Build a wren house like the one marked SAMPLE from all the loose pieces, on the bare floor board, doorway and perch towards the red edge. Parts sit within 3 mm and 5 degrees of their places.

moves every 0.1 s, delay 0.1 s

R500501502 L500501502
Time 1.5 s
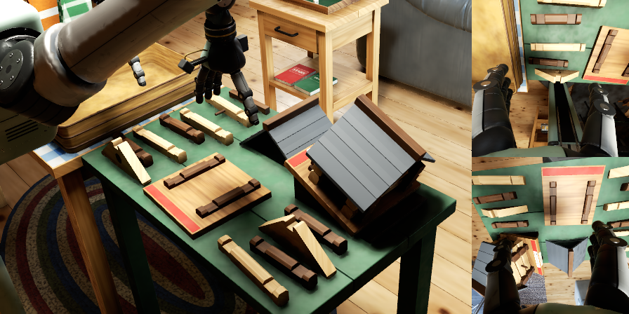C535 R479657517500600501437499578126t500425645i523574647m500574647r477574647e486563449 L415663580501600500563500422126t500576645i523426647m500426647r477426647e360567625

R500499502 L500499502
R500493502e500494491 L500493502e506489497
R500484502e501486491 L500485502e506481497
R500477502e500480491 L500478502e506475497
R500476501e500480490 L500476501e505474496
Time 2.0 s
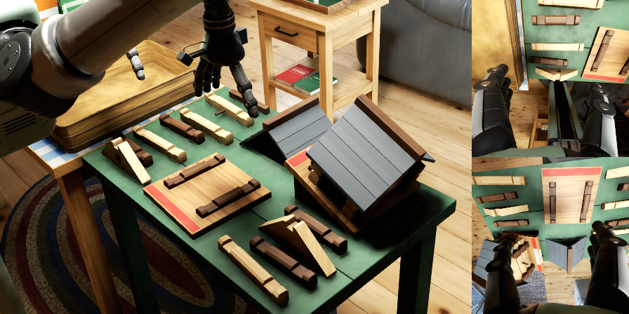C535 R479650517500600501437499578126t500425645i523574647m500574647r477574647e486557449 L415656580501600501563500422126t500576645i523426647m500426647r477426647e360561625

R500477501e500481490 L500477501e505475496
R501480502e500482491 L500480502e506477497
R501482502e501482492 L501483502e507478497
R500481502e501482491 L501482502e507477497
R500480502e501481491 L500481502e507476497
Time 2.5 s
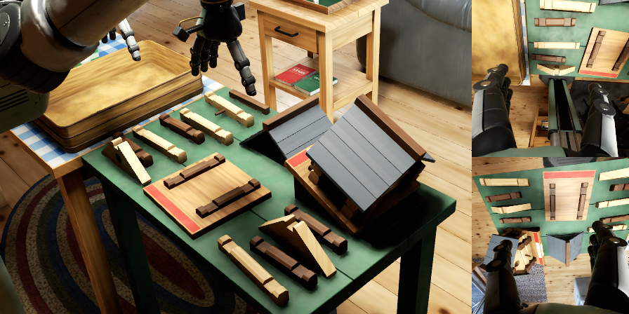C535 R479639517500600501437499578126t500425645i523574647m500574647r477574647e486546449 L415644580501600501563500422126t500576645i523426647m500426647r477426647e359550625

R500481502e501482491 L500482502e507476497
R500486502e502484492 L500486502e509479497
R500493502e502491492 L500493502e509486497
hold
hold
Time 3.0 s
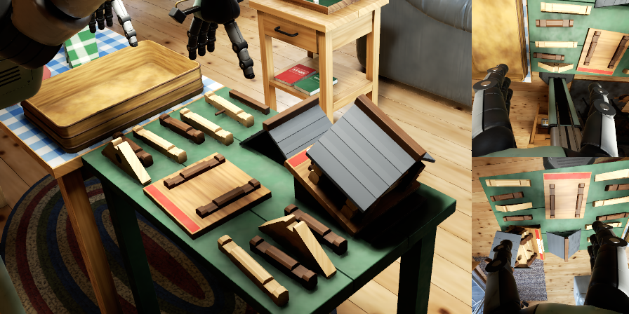C535 R479632517500600501437499578126t500425645i523574647m500574647r477574647e486538450 L415638580501600501563500422126t500576645i523426647m500426647r477426647e360542625

hold
hold
hold
B499497495
B497491484
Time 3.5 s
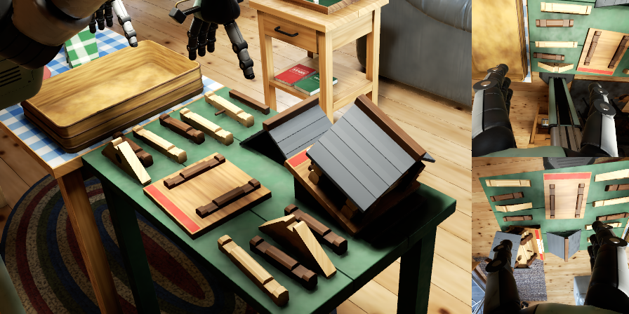C535 R479632516500600501438499578126t500425645i523574647m500574647r477574647e486538448 L416638580501600500562500422126t500576645i523426647m500426647r477426647e361542625

B495483469
B492475456
B490469444
B487464435
R500501501 B486462430
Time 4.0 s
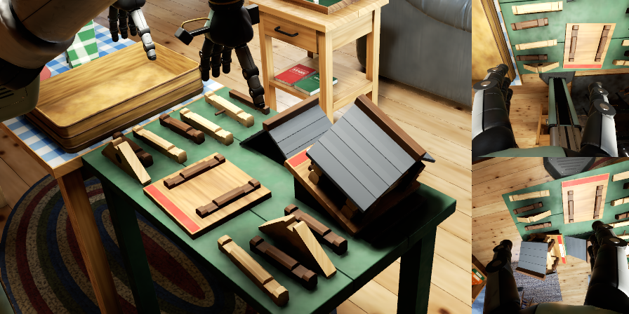C535 R487632480500600501452499588126t500425645i523574647m500574647r477574647e481538412 L435638554501600500547500412126t500576645i523426647m500426647r477426647e389542608

B486461428
B486461427
B487463431
B489468440
B491473451
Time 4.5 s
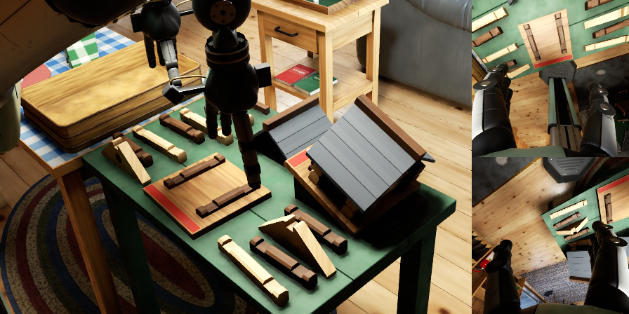C535 R486633430500600501476499597126t500425645i523574647m500574647r477574647e461539363 L455639514501600500524500403126t500576645i523426647m500426647r477426647e423542576

B493479462
B495486475
hold
hold
hold
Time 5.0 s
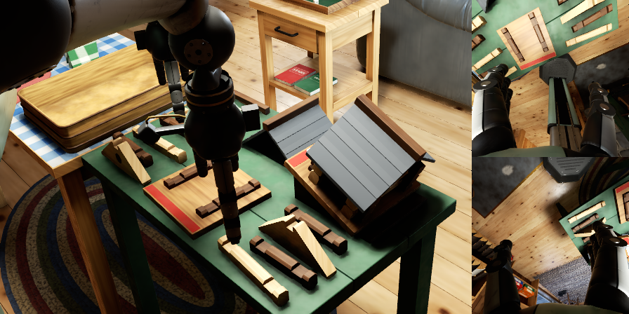C535 R481633413501600501484499599126t500425645i523574647m500574647r477574647e452539349 L457638500501600500516500401126t500576645i523426647m500426647r477426647e431541565

hold
hold
hold
hold
hold
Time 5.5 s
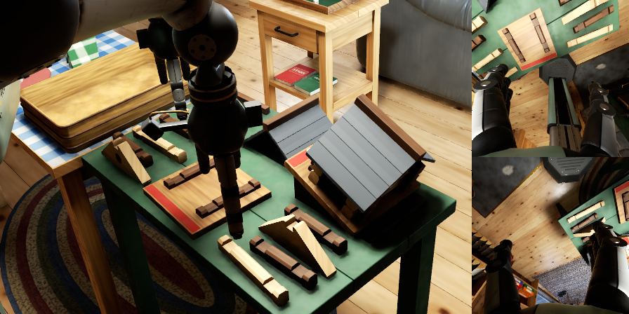C535 R482633413500600501484499599126t500425645i523574647m500574647r477574647e452539348 L457638500501600500516500401126t500576645i523426647m500426647r477426647e432541565

hold
R500499501
R502499497 L500501504500498500500t500496500i500504500m500504500r500504500
R505499490 L500504507500496500500t500493500i500507500m500507500r500507500
R512499481 L501508513500492500500t500490500i500510500m500510500r500510500
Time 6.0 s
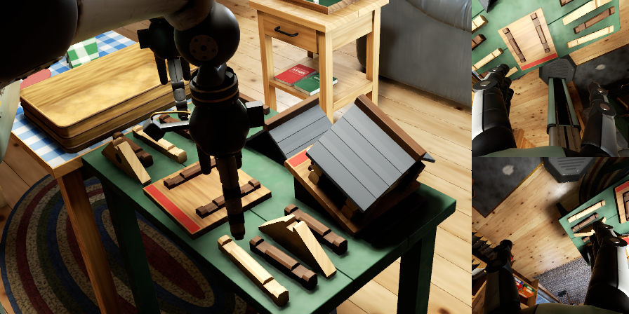C535 R483633412500600501484499599126t500425645i523574647m500574647r477574647e452539347 L458640502501600500519500402124t500572645i523430647m500430647r477430647e431542566

R519500474 L502512520500488500500t500489500i500510500m500510500r500510500
R521500472 L503515526500484500500t500491500i500510500m500510500r500510500
R520499472 L502518529500482499500t500493500i500510500m500510500r500510500
R515499480e496501495 L499519530500481499500t500494500i500511500m500511500r500511500
R509499487 L497519530500481500500t500494500i500511500m500511500r500511500
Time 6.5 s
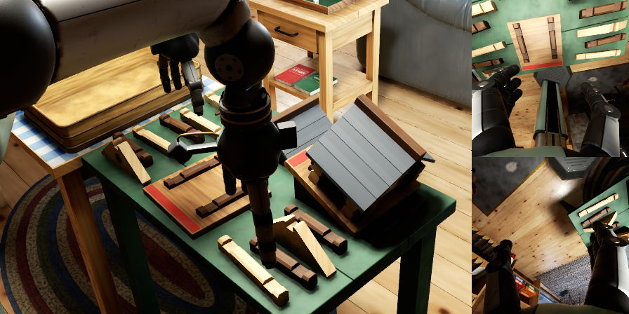C535 R493633397500600501484499599126t500425645i523574647m500574647r477574647e448543341 L460648515501600500547499412095t500559646i523447647m500447647r477447647e426550576

R503499495 L495518528500481500500t500493500i500511500m500511500r500511500
L493519528501481500500t500492499i500511500m500511500r500511500e486513515
L491519526501481500500t500491499i500511500m500511500r500511500e486512514
L490518524501481499500t500491500i500505500m500505500r500505500
L488519524500481499500t500490500i500504500m500504500r500504500
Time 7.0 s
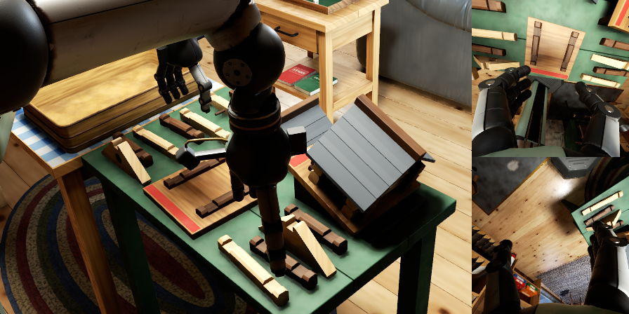C535 R494633396500600501484499599126t500425645i523574647m500574647r477574647e448543341 L458659530501600500575499434069t500549645i523462647m500462647r477462647e418558585

L487519524500481500500t500490500
L486519524500481500500t500500499
L485519523500481500500t500492499i500506499m500506499r500506499
L484519521501481500500t500498500i500501500m500501500r500501500
L483518521501481500500t500497500i500501500m500501500r500501500
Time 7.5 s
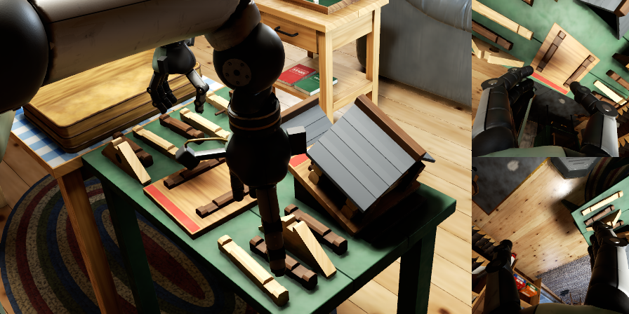C535 R494633396500600501484499599126t500425645i523574647m500574647r477574647e448543341 L451670543501600500594499465056t500540645i523466646m500466646r477466646e406568593

L483518521500481500500t500498500i500498500m500498500r500498500e474521511
L482519521500481499500
L481519521500482500500
L482518520500482500500e476517505
L482518520501481500500e475517505
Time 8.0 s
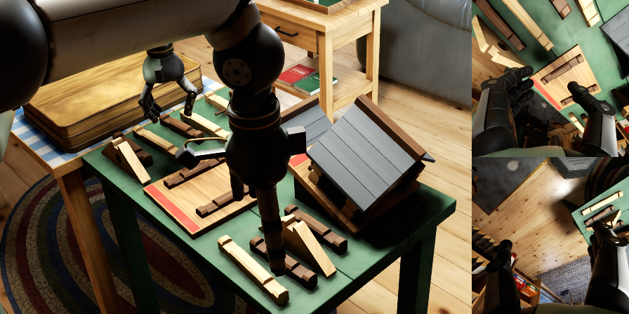C535 R494633396501600501484499599126t500425645i523574647m500574647r477574647e448543341 L442680555501600500600499500056t500538645i523464647m500464647r477464647e391578598

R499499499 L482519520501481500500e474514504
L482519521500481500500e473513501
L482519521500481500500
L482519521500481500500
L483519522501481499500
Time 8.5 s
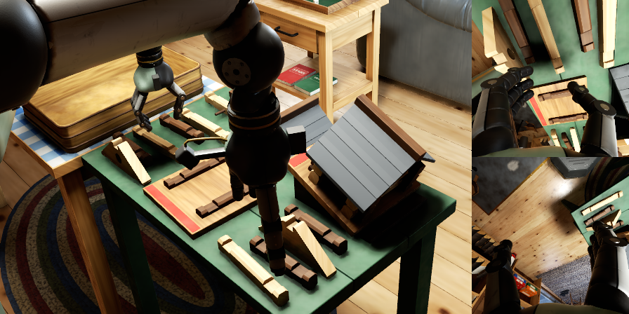C535 R494633396501600501484499599126t500425645i523574647m500574647r477574647e448543341 L434691567500600500593500536056t500538645i523464647m500464647r477464647e377584600

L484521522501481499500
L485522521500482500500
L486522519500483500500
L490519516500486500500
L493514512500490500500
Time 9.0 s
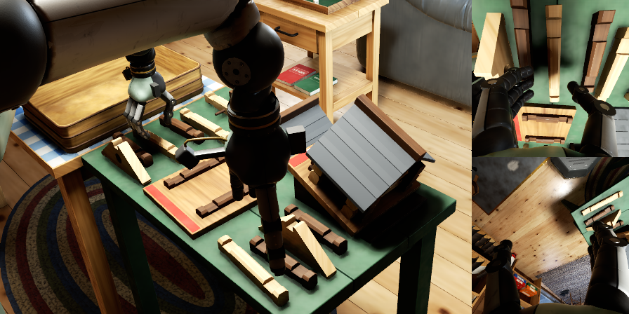C535 R494633396501600501484499599126t500425645i523574647m500574647r477574647e448543341 L427703579501600500577500564056t500538645i523464647m500464647r477464647e371586600

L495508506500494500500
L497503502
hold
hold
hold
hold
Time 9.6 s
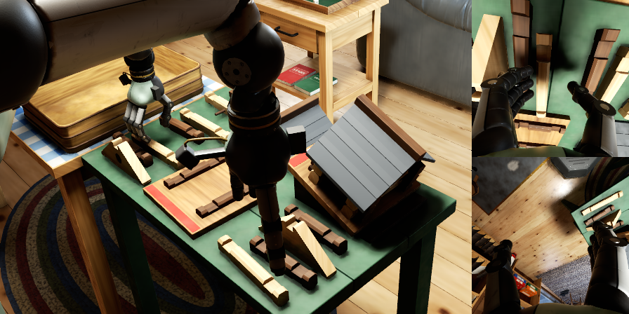C535 R494633396500600501484499599126t500425645i523574647m500574647r477574647e448543341 L426706581500600500574500568056t500538645i523464647m500464647r477464647e371587600

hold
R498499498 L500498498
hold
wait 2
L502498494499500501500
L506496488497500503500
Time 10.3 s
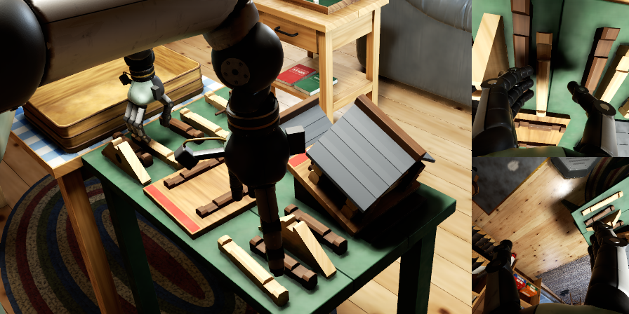C535 R494632396501600501484499599126t500425645i523574647m500574647r477574647e448543340 L427705580500600499574501568056t500538645i523464647m500464647r477464647e372587600

L510495480495500506500e525504500
L513495476493500508500e532505500
L511496478494500507500e531503499
L509496485496501504500
L503498492497501502500
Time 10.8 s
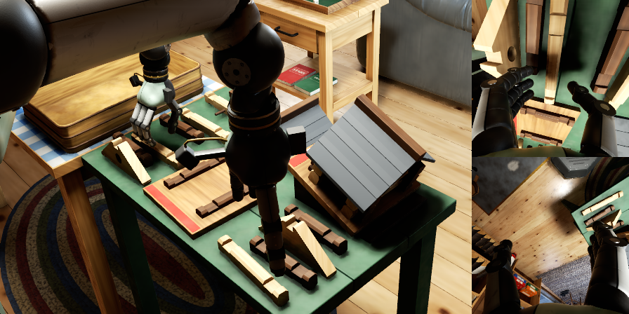C535 R494633396500600501484499599126t500425645i523574647m500574647r477574647e448543341 L432703569489599490573515566056t500538645i523464647m500464647r477464647e385588599

L500499497499500501500
hold
hold
L499506500t500498500i500502500m500502500r500502500
L499514500499500500500t500495500i500505500m500505500r500505500
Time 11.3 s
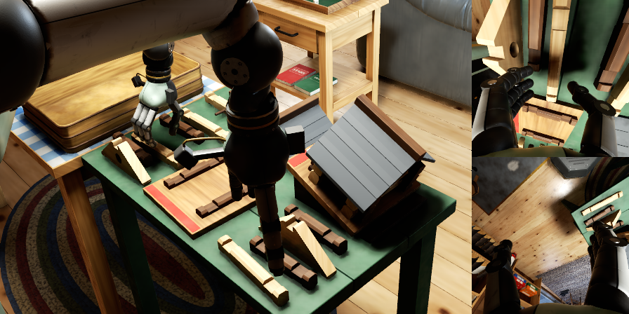C535 R494632396501600501484499599126t500425645i523574647m500574647r477574647e448543340 L432704569488599489573516566056t500538645i523464647m500464647r477464647e387589599

L498520500t500492500i500508500m500508500r500508500
L498521500t500489500i500510500m500510500r500510500
L498517500500500500500t500488500i500512500m500512500r500512500
L498512500t500488500i500511500m500511500r500511500
L499506499t500497500i500502500m500502500r500502500
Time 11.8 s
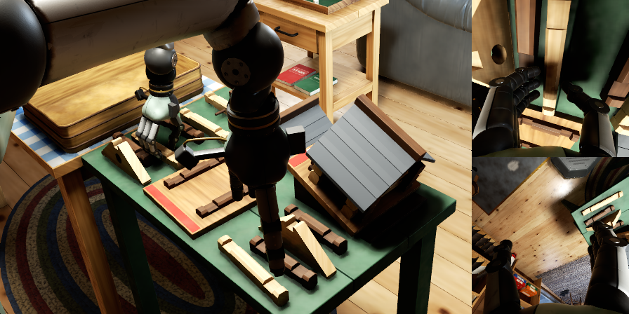C535 R494633396500600501484499599126t500425645i523574647m500574647r477574647e448543340 L432714569487598488573518566028t500524645i523479647m500479647r477479647e391592598

Lt500490497i500505499m500505499r500505499
Lt500499500i500503500m500503500r500503500
L499498499t500494498i500504499m500504499r500504499
L499493499t500487496i500507498m500507498r500507498
L500486498t500480492i500509496m500509496r500509496
L503475493t500482493i500509497m500508497r500508497
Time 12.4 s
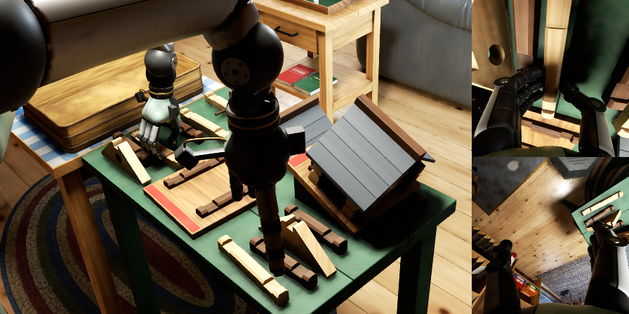C535 R494633396500600501484499599126t500425645i523574647m500574647r477574647e448543340 L432713569487598488573517566022t500521644i523481646m500481646r477481646e390591598

L508468486m500509497r500509497
L514469475500501500500t500484494r500508498
L519475464500503501500m500508498e528494496
L523485457500503501500
L526492452500503500500
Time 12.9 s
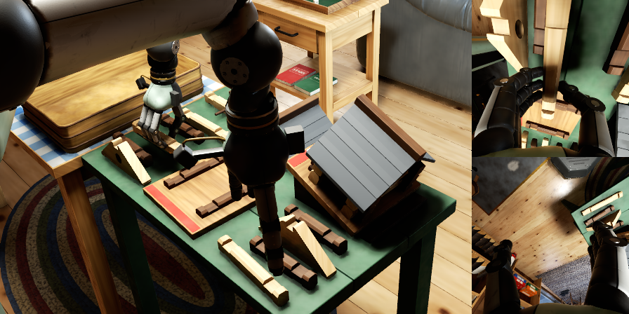C535 R494632396501600501484499599126t500425645i523574647m500574647r477574647e448543340 L438699556487598489575517564021t500520644i523482646m500482646r477481646e398588596

L526496450500503500500
L526497451500503500500t500485495i500508498
L526499451500503500500e551506476
L524502453500503500500t500486495e549504473
L520507461499503500500i500507498m500507498r500507498
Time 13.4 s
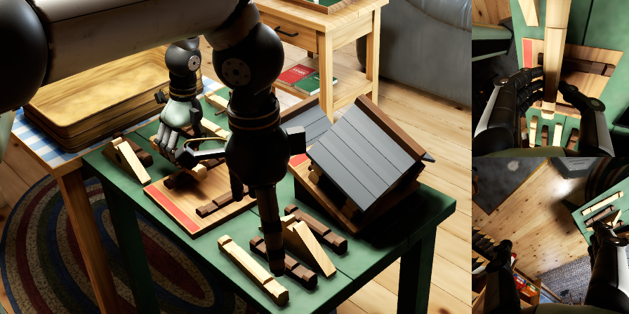C535 R494633396501600501484499599126t500425645i523574647m500574647r477574647e447543340 L452698529486598490578517560021t500520645i523482646m500482646r477482646e424591584

L516512470
L509514481500501499500t500487495
L503512492
L500507498r500506498
hold
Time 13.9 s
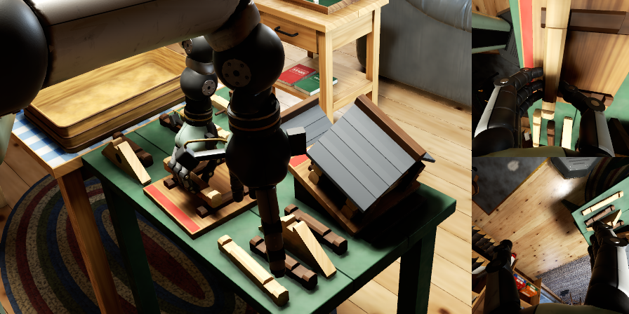C535 R494633396500600501484499599126t500425645i523574647m500574647r477574647e447543340 L457704517486598490579517558021t500520645i523481646m500482646r477482646e432596577

hold
hold
L499501501501500501500
L499504501502501501500
L498507501
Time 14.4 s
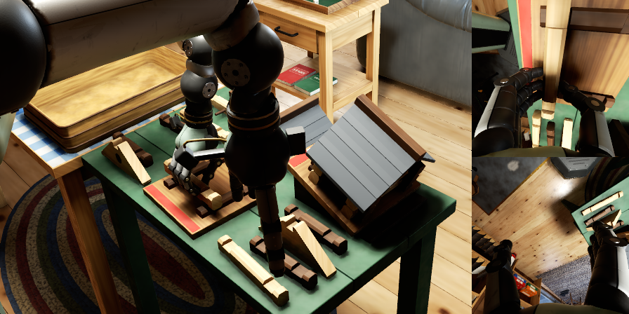C535 R494633396501600501484499599126t500425645i523574647m500574647r477574647e447543340 L457705517485598491579517558021t500520645i523481646m500481646r477481646e433597576

L498509501501500500500
L499508500
L499506500
L499505500
L499504500
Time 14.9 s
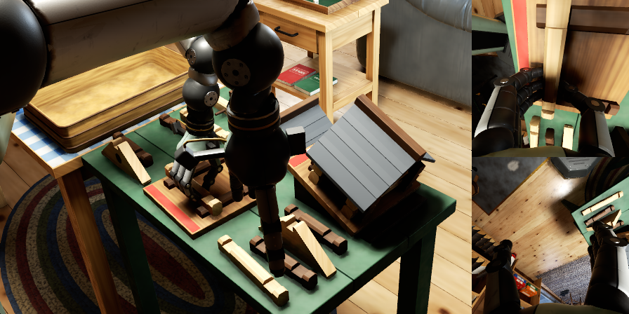C535 R494633396500600501484499599126t500425645i523574647m500574647r477574647e447543340 L457709518485599492580517558021t500520645i523481646m500482646r477481646e434599575

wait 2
Lt500491497i500505499m500505499r500505499
L499499500t500497499i500502500m500502500r500502500
Lt500501500i500499500m500499500r500499500
L499499500
L499498500t500501500r500499500
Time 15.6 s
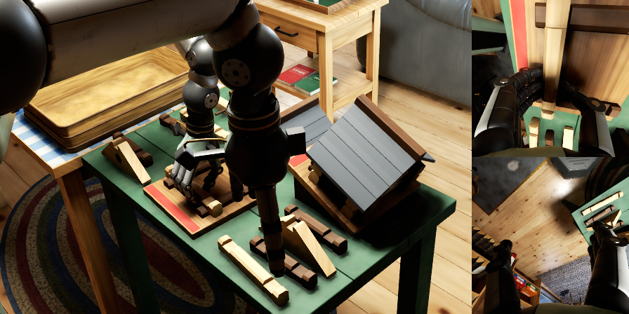C535 R494633396500600501484499599126t500425645i523574647m500574647r477574647e447543340 L457710518485599492580517558024t500522645i523480647m500480647r477480647e434599575

Li500499500m500499500r500499500
L499498500t500503500i500497500m500497500r500497500
L499497500t500507500i500493500m500493500r500494500
L500492499t500511500i500490500m500490500r500490500
L501487498t500512500i500489500m500489500r500489500
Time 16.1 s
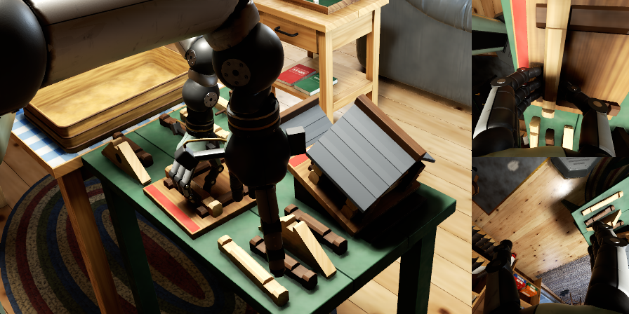C535 R494633396500600501484499599126t500425645i523574647m500574647r477574647e447543340 L457708517485599492580517558037t500528645i523473647m500474647r477474647e434598575

L504481492500500499500t500510500i500491500m500491500r500490500
L507477484501500499500t500506500m500494500
L514480472501500498500
L519486462502501497500e529496471
L522496456502501497500e534500461
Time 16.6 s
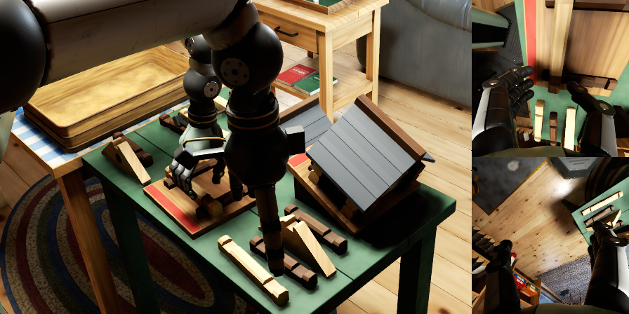C535 R494633396501600501484499599126t500425645i523574647m500574647r477574647e447543340 L463699506488599493580513558055t500537645i523465647m500465647r477464647e441595568

L526501452502501496500
L525505451502501496500
L525506450502500496500
L525506452502500496500
L525505452502501495500
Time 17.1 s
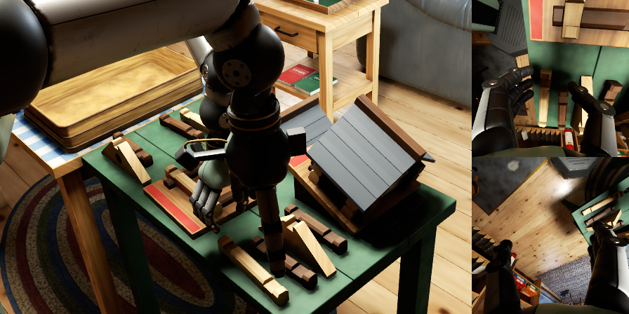C535 R494633395500600501484499599126t500425645i523574647m500574647r477574647e447543340 L476701479494600497582506557055t500537645i523465647m500464647r477464647e455599542

L522504457502501495500
L518504464
L513503474500500497500
L507501485500500498500
L503500495
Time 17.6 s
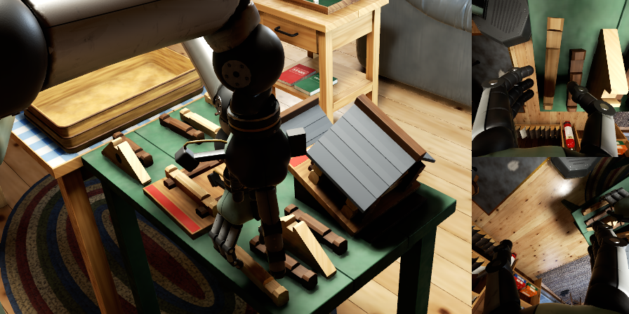C535 R494633395500600501484499599126t500425645i523574647m500574647r477574647e447543340 L485703461500600500582501557055t500537645i523465647m500464647r477464647e459601522

L500499500
hold
hold
hold
hold
hold
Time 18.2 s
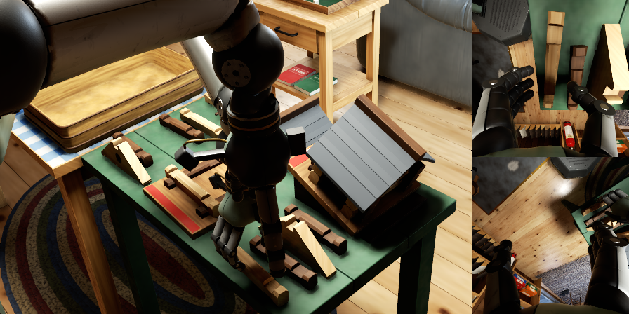C535 R494633395500600501484499599126t500425645i523574647m500574647r477574647e447543340 L485703460500600499582501557055t500537645i523465647m500464647r477464647e459601522

L498500502
hold
hold
hold
L498506502t500497500i500504500m500504500r500503500
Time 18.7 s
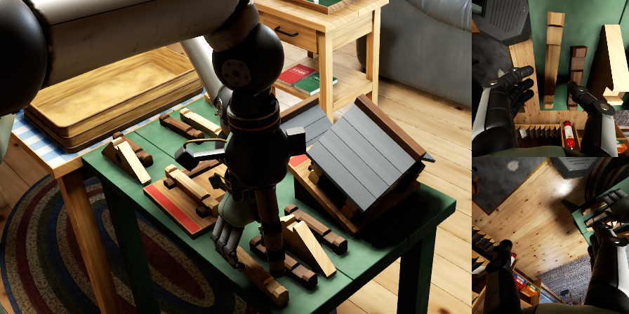C535 R494633395500600501484499599126t500425645i523574647m500574647r477574647e447543340 L485704461500600499582501557055t500537645i523465647m500464647r477464647e459601522

L498513503501500499500t500493500i500507500m500507500r500507500e499506496
L498519503t500490500i500510500m500510500r500510500e499507494
L498520502t500488500i500511500m500511500r500511500
L498517502t500488500i500512500m500512500r500512500
L499512501t500493500i500506500m500506500r500505500
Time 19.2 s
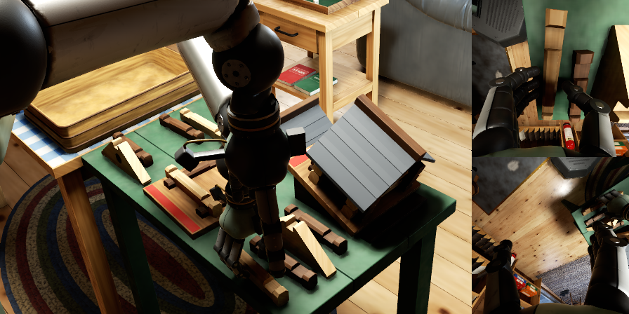C535 R494633395500600501484499599126t500425645i523574647m500574647r477574647e447543340 L485713462500600500582499557030t500525645i523478647m500477647r477477647e458605520

L499506501t500495500i500505500m500505500r500505500
Lt500498499i500502499m500502499r500501499
Lt500492497i500505498m500505498r500504498
L499498501t500486495i500508497m500508497r500507498
L498494501t500485494i500508497m500508497r500508498
